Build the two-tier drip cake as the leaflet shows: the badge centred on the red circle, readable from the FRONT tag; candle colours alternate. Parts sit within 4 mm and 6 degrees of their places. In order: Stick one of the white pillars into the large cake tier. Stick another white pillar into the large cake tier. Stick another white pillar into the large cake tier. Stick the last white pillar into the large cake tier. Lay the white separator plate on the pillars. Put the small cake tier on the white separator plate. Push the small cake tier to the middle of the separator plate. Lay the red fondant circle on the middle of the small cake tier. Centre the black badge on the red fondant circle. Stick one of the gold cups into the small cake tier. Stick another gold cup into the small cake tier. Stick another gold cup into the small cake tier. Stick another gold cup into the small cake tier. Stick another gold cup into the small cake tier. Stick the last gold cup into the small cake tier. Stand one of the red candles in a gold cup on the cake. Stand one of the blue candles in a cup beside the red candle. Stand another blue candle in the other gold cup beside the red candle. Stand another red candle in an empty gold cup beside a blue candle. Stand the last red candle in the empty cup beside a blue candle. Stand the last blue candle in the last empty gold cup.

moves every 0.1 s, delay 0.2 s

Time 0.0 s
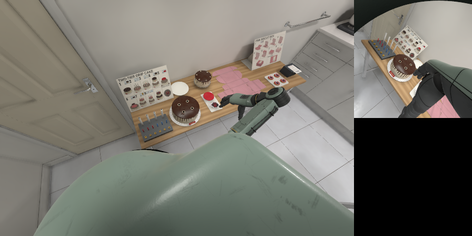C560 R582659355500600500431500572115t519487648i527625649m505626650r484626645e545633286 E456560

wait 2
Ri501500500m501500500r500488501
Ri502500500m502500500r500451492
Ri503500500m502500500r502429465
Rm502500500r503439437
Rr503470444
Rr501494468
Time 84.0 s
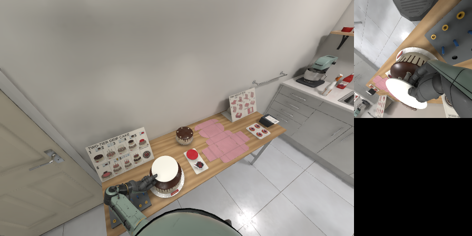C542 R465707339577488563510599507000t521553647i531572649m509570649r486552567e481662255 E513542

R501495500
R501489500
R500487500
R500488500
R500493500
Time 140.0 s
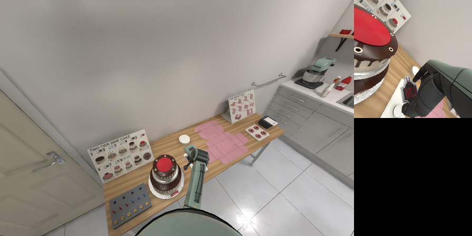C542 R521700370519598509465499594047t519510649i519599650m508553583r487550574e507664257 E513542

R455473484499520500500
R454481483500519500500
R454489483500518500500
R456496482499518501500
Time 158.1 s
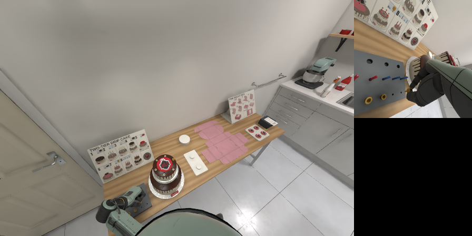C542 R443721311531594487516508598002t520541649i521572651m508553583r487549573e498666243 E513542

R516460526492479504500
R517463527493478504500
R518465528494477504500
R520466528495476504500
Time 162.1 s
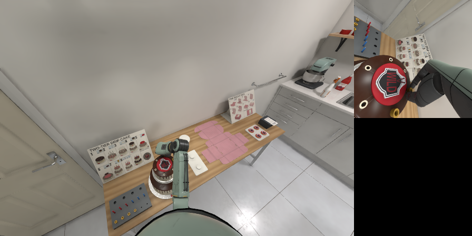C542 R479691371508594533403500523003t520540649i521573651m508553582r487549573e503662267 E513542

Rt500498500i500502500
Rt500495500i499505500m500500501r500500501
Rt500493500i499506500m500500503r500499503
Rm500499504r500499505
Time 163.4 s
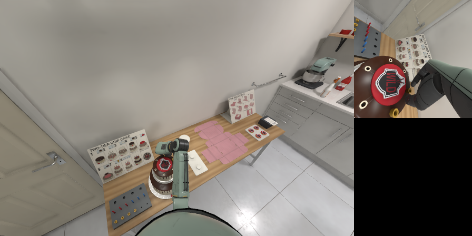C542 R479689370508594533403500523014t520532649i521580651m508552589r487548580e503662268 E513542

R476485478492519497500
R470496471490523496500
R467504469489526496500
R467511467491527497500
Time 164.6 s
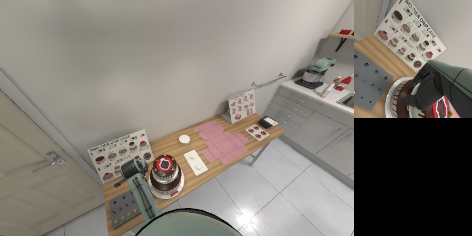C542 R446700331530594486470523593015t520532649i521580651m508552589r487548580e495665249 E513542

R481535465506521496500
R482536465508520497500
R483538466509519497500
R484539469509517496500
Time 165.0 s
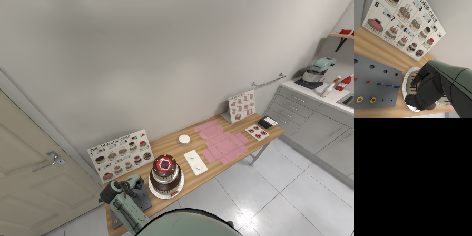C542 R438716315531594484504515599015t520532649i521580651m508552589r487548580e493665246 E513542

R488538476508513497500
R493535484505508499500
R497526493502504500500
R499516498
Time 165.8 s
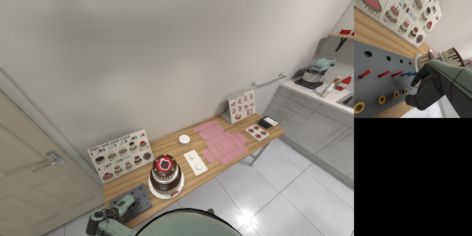C542 R431739302533594490529500596015t520532649i521580651m508552589r487548580e486664246 E513542

Rt500503500i500496500
R501505500t499506500i500493500
R501510500
R500512500t500505500i501493500
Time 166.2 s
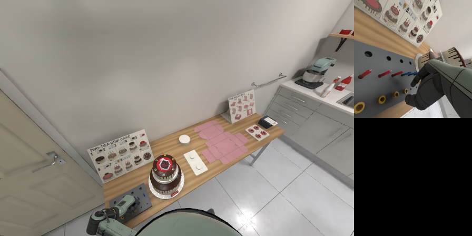C542 R431740302533594490529500596011t520535649i521577651m508552589r487548580e486664246 E513542

R499511500t500505500
R500507500t501503499i501495499m500500499
Rt501504499i501494498m500500497r500500497
Rt500505498i501494498m500500496r500500496
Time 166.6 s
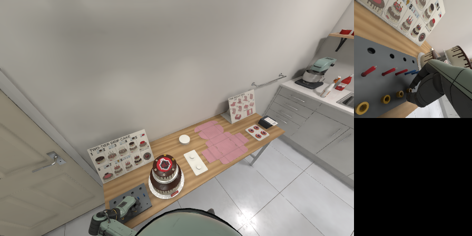C542 R431744302533594490529500596003t519540649i521571651m508553589r487548580e484664247 E513542

Rt500505499m500500496
Rm500500496r500501497
hold
Rr500501498
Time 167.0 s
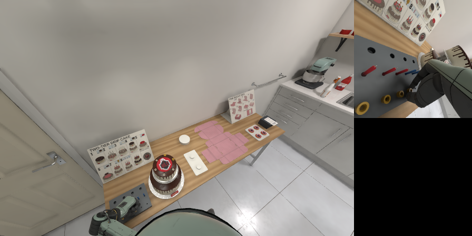C542 R431744302533594490529500596002t520540649i522570650m508553585r487549575e485664247 E513542

hold
R500497500
R500493500
R500486500
R501478501
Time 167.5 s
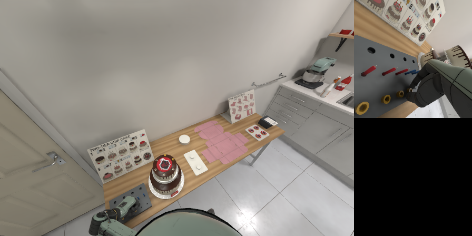C542 R431743302533594490529500596002t520540649i522570650m508553583r487550574e485664247 E513542

R505465504
R510454508
R518450513499499500500
R526451518498498500500
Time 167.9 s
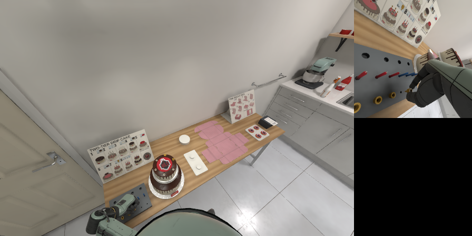C542 R433731303532594490529500596002t520540649i522570650m508553583r487550574e489665245 E513542

R531454522498498500500
R534456524499498499500
R536459526499498499500
R537462527499497499500
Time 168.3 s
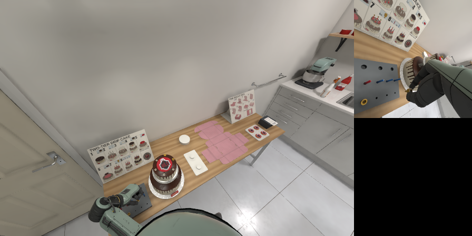C542 R444710311531594489526503597002t520540649i522570650m508553583r487550574e496666244 E513542

R539464528500497499500
R541466529500497499500
R542469531501497499500
R543473533502497499500
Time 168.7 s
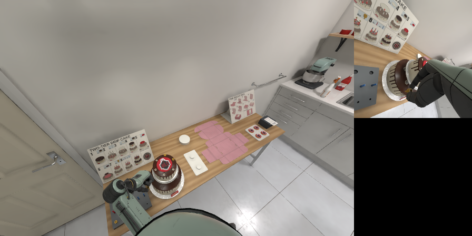C542 R461693323532594489522504597002t520540649i522570650m508553583r487550574e499666244 E513542

R544481536502497499500
R544490537502496498500
R539500533503496498500
R531507528503497499500
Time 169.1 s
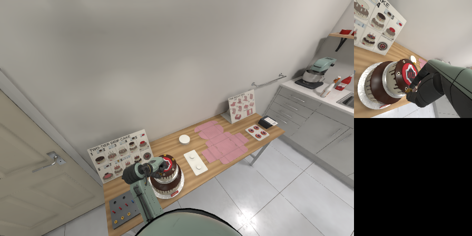C542 R480683338532594491517503598002t520540649i522570650m508553583r487550574e499666247 E513542

R522508519
R513506512502499499500
R505503506
hold
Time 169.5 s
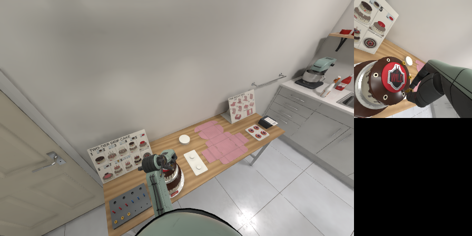C542 R492685348533594494514501599002t520540649i522570650m508553583r487550574e500666248 E513542

hold
hold
hold
R500502498
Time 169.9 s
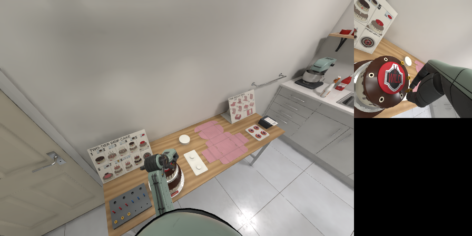C542 R493685349534594495514500599002t520540649i522570650m508553583r487550574e500666248 E513542

R500503495
R501503493
R501503493
R500505496
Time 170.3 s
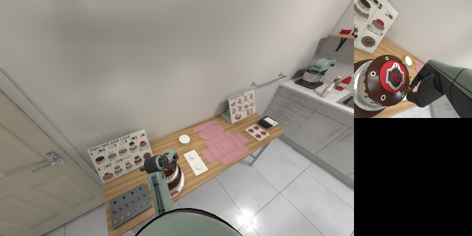C542 R493686347534594496513500599002t520540649i522570650m508553583r487550574e501666245 E513542

R500507499
R500507501
R500506501
R500507500
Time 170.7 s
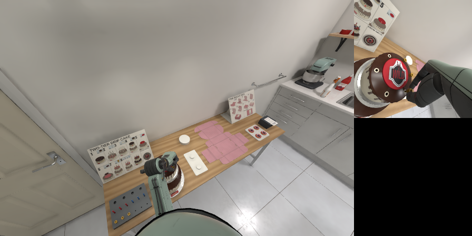C542 R493689347534594496514500599002t520540649i522570650m508553583r487550574e501666244 E513542

R500507499
hold
R500501500
hold
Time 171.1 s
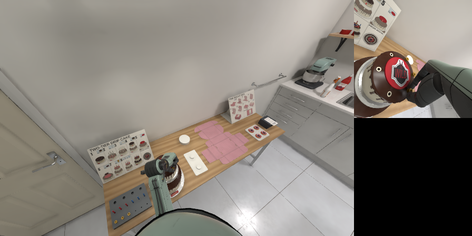C542 R493691346534594496514500599002t520540649i522570650m508553583r487550574e502666243 E513542

hold
Rt501504499i500497499m500500499
Rt500501500i500499500
Rt500499500i500501500m500500501
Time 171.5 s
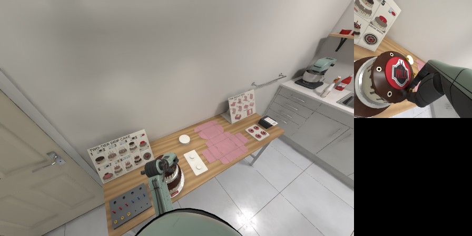C542 R493691346534594496513500599002t520540649i522570650m508553583r487550574e502666243 E513542

Rm500500501
Rt500499500i500501500
Rt500499500i500501500
Rt500497500i500503500
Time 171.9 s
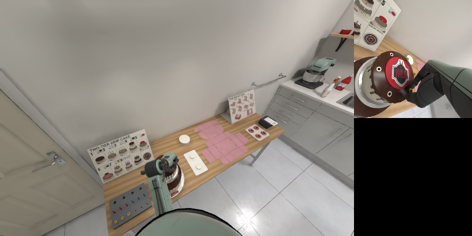C542 R493691346534594496513500599004t520539649i522571650m508553584r487550574e502666243 E513542

Rt500494500i499507500m500500501r500500502
Rt500494500i499508500m500500503r500499504
Rt500496500r500499505
Rt500499500m500500503
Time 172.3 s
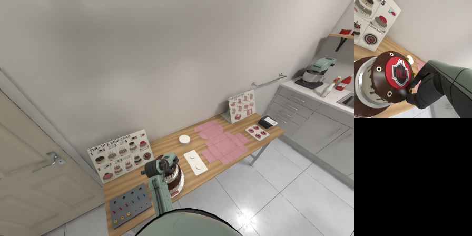C542 R493691347534594496513500599012t519534649i521577650m508553585r487549575e502666243 E513542

Rm500500502r500500502
Rm500500502r500500501
R500498500m500500502r500500501
R500495500
R500491500
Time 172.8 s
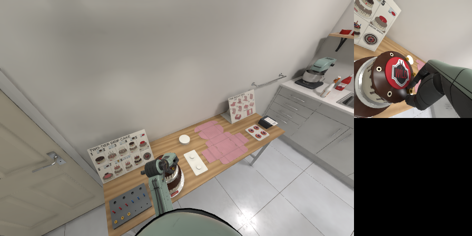C542 R493691346534594496514500599015t519533649i521580650m508553588r487549579e502666243 E513542

R499487498500499500500
R489483491500497500500
R477482483500495499500
R465493474500493498500
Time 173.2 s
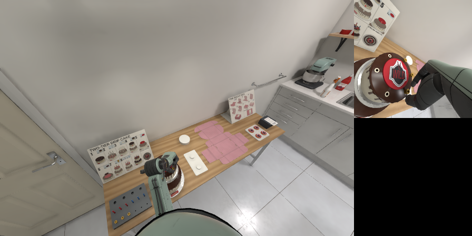C542 R492687346534594496512500599015t519533649i521580650m508553589r487549580e501666243 E513542

R457507467500491499500
R455516465499490499500
R456521466499489499500
R457525468499489500500
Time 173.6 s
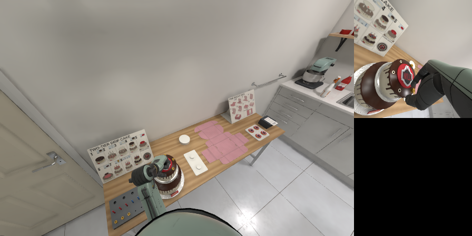C542 R477685334536593501500499600015t519533649i521580650m508553589r487549580e505666237 E513542

R458528470498490500500
R458531471498490500500
R459533471498489501500
R460534472498489501500
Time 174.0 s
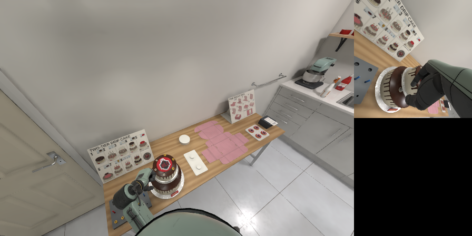C542 R458696320538592506485500599015t519533649i521580650m508553589r487549580e509666235 E513542

R461535473499489502500
R462536473499489503500
R463538474499489503500
R465540475499490502500
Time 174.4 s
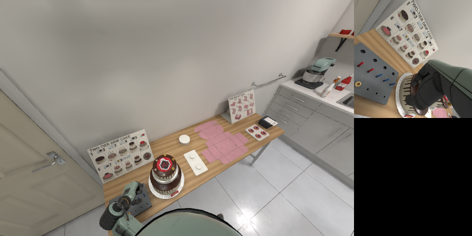C542 R440711308536593511469500595015t519533649i521580650m508553589r487549580e510666237 E513542

R468542477499491502500
R476541483499493503500
R485536489499495503500
R494527495
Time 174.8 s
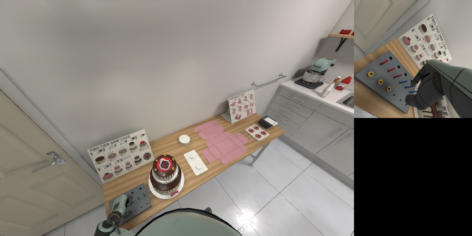C542 R426728298532593516455500589015t519533649i521580650m508553589r487549580e506666239 E513542

R499517499499499501500
R500508500
hold
hold
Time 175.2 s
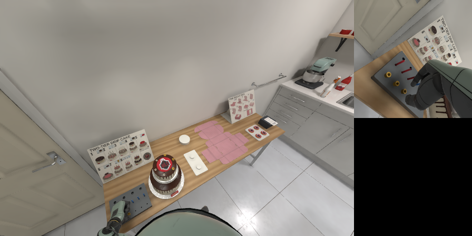C542 R423739297530594516452500588015t519533649i521580650m508553589r487549580e505666239 E513542

hold
R500505500t500505500i500496500
R500511500t500506500i500494500
R500513500t500506500i500494500
R500511500t500505500i500494500
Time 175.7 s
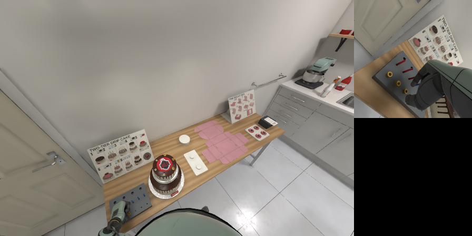C542 R423740297530594516452500588012t519535649i521578650m508553589r487549580e504666239 E513542

R500506500t500502499i500497499
R500502500t500504499i501495499m500500498r500500498
Rt500502499i500497499m500499500r500499500
Rt500504499i500496499m500499498r500500498
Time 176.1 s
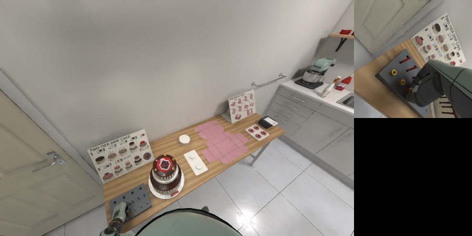C542 R423744297530594516452500588004t519540649i521572650m508553589r487549580e503666240 E513542

Rm500500497r500501497
Rm500500496r500500497
Rm500500496r500500497
Rt501504499m500500497r500500497
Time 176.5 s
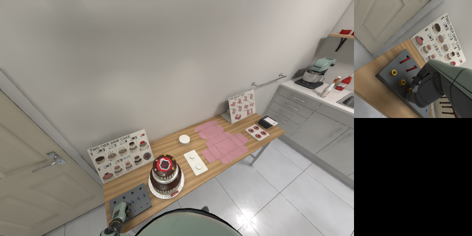C542 R423744297530594516452500588002t519540648i521571650m508553587r487549577e503666240 E513542

R500497500
R500493500
R500486500
R501478501
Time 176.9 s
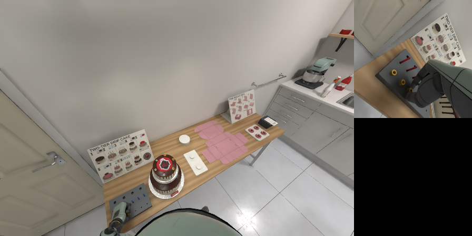C542 R423743297530594516452500588002t520540648i521571650m508553583r487549573e504666239 E513542

R503465505500502500500
R506454512500504500500
R512451521500507499500
R517453530501510499500
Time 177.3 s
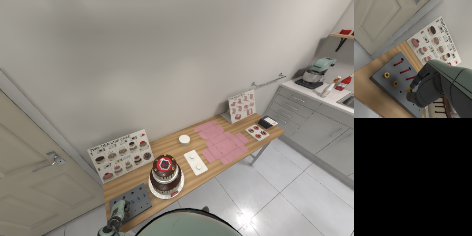C542 R424731298530594516454500589002t520540648i521571650m508553583r487549573e506666239 E513542

R520456536501512499500
R522459540500513499500
R523462543501513499500
R524464544501514499500
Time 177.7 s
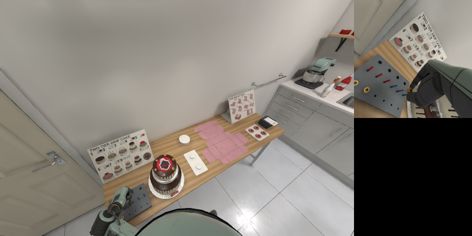C542 R431711311532594511468500595002t520540648i521571650m508553583r487549573e502666240 E513542

R525466544501514500500
R526468545501514500500
R527470547501514499500
R528472548501514499500
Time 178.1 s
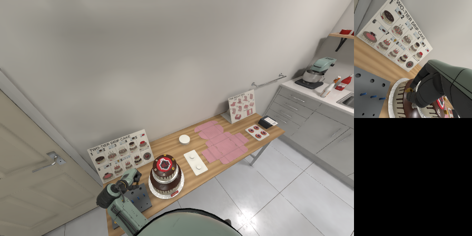C542 R442695330533594504488499599002t520540648i521571650m508553583r487549573e494665247 E513542

R530478549500514500500
R532485549500514499500
R530495543500513499500
R526502536500510499500
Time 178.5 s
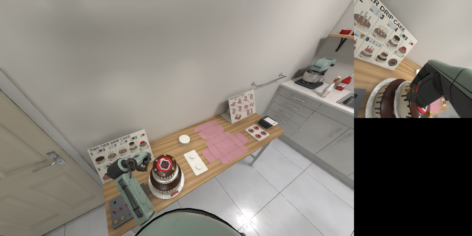C542 R455684351533595497509500600002t520540648i521571650m508553583r487549573e486662262 E513542

R518504525501507499500
R511504514501504499500
R505502506
hold
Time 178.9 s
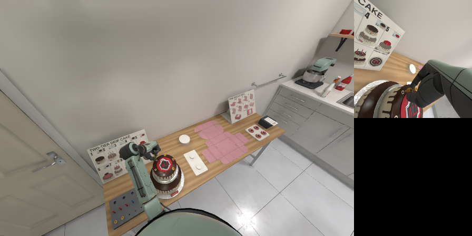C542 R465685364533594492523501597002t520540648i521571650m508553583r487549573e485660269 E513542

R500500501
hold
hold
hold
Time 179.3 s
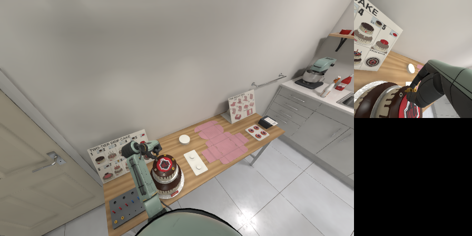C542 R465685365533594492523500597002t520540648i521571650m508553583r487549573e485660270 E513542

R499502497
R499503494
R499503493
R498503494
R499505497
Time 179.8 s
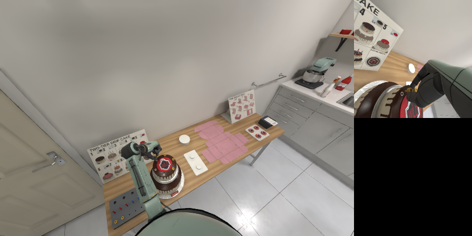C542 R465686363533594492523500597002t520540648i521571650m508553583r487549573e485660268 E513542

R500506500
R500507500
R500507500
R500507500
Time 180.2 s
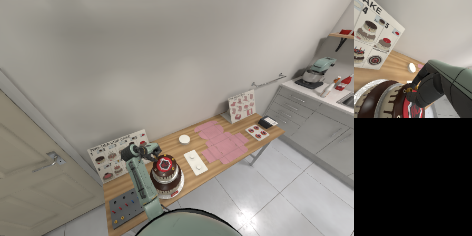C542 R465688362533594492523500597002t520540648i521571650m508553583r487549573e486661267 E513542

R500506500
R500504500
hold
hold
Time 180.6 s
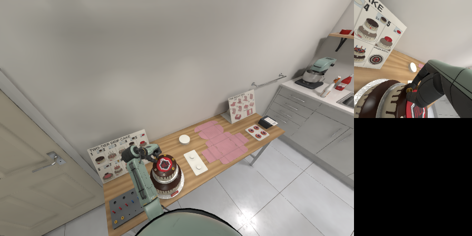C542 R465691362533594492523500597002t520540648i521571650m508553583r487549573e486661267 E513542

hold
Rt500502500i500498500
Rt499500500i500499500
Rt500499500i500501500
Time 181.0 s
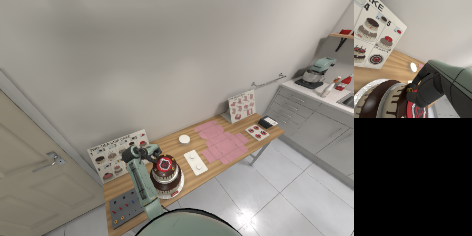C542 R465691362533594492523500597003t520540648i521572650m508553583r487549573e486661267 E513542

hold
Rt501499500i500502500
hold
Rt500495500i499505500
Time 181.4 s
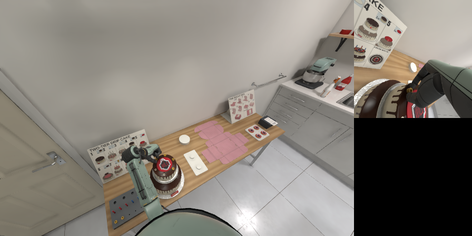C542 R465691362533594492523500597005t519539649i521573650m508553583r487549573e486661266 E513542

Rt500494500i499506500m500500503r500500503
Rm500499504r500499505
Rm500499504
Rt500499500m500500503r500500503
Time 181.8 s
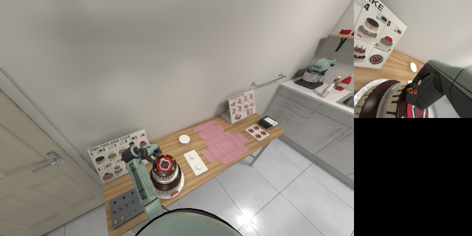C542 R465691362533594492523500597012t520534649i520578650m508552586r487549576e486661267 E513542

Rm500501503r500500502
R500499499
R500496499r500500501
R500492500
R500488501
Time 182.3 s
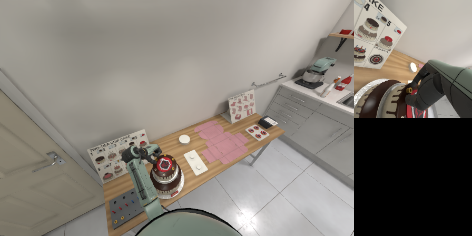C542 R465691362533594492523500597014t520533649i520579650m508553590r487548579e486661266 E513542

R494486492500497500500
R484486478500492499500
R475496465500487499500
R469511455500484499500
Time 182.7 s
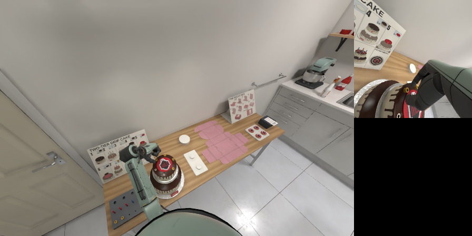C542 R461685358534594494517500598014t520533649i520579650m508553590r487548580e486661264 E513542

R467523452499482499500
R467528453499482499500
R467531454499482500500
R468532454499482500500
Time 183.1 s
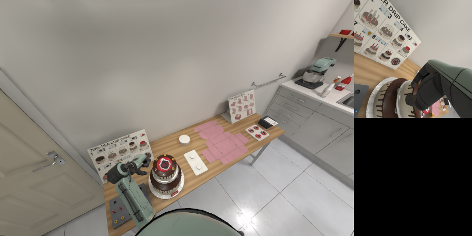C542 R447693339536593504491499600014t520533649i520579650m508553590r487548580e492665250 E513542

R468533454499482501500
R468533454499482501500
R469534454499481501500
R470535455498481502500
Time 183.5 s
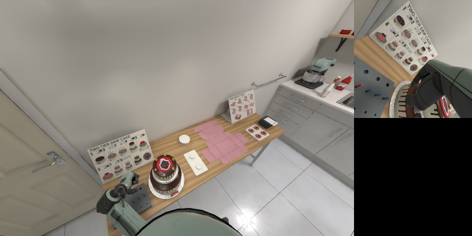C542 R433707319535593514464500593014t520533649i520579650m508553590r487548580e501666241 E513542

R471537456498482502500
R471539458498483502500
R476541464499485502500
R482541473499489502500
